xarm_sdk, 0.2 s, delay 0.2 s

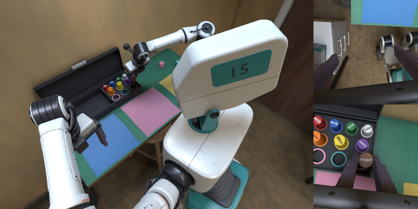R 571 -174 899, 41 -8 -91, -19 -98 1, 32. L 305 318 1067, 0 0 -100, 0 -100 0, 128. Base. Camera -20 366 1646, 38 -48 -79, -80 -60 -2
right.set_servo_cartesian([571.3, -174.1, 899.1, 179.6, -25.0, -10.6])
right.set_gripper_position(215)
left.set_servo_cartesian([304.9, 318.0, 1067.1, -180.0, 0.0, 0.0])
left.set_gripper_position(850)
base.move(0.0, 0.0, 0.0)

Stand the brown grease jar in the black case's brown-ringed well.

right.set_servo_cartesian([568.2, -160.8, 869.1, 179.8, -25.0, -10.6])
right.set_gripper_position(176)
left.set_servo_cartesian([304.8, 317.8, 1067.1, -180.0, 0.0, 0.0])
base.move(-0.2, 0.0, 0.0)
